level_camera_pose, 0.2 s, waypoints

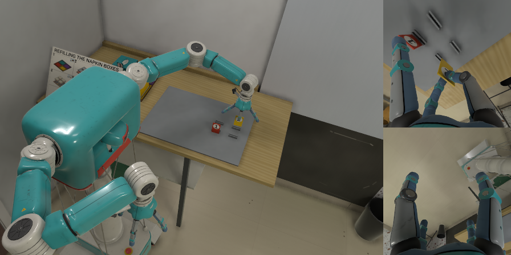R -67 886 480, 0 100 0, 30 0 95, 126, tips 0 -73 124, 73 0 123, 0 73 123, -72 0 123. L 347 1068 1179, 0 100 0, 28 0 96, 0, tips 0 6 123, 89 0 114, 0 -7 123, -90 0 114. Base. Camera 2023, 7 70 71, 100 -9 0
R483722370500600500530500595126t500500500i500500500m500500500r500500500 L587767545500600500528500596000t500500500i500500500m500500500r500500500 B500500500

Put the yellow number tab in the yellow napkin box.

Rm500499500 L583757546500600500533500594000t500495497m500508496r505500503
